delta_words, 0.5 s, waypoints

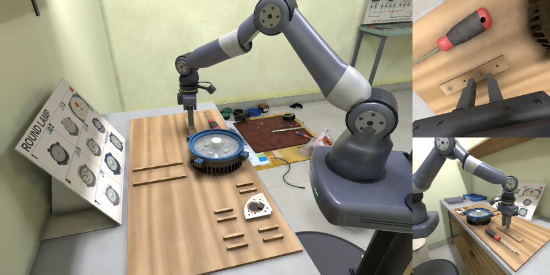R -71 493 923, 0 100 0, 6 0 -100, 23. Camera 545, -1 52 85, 100 2 0

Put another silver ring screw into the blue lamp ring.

R down 20 tipaway 0
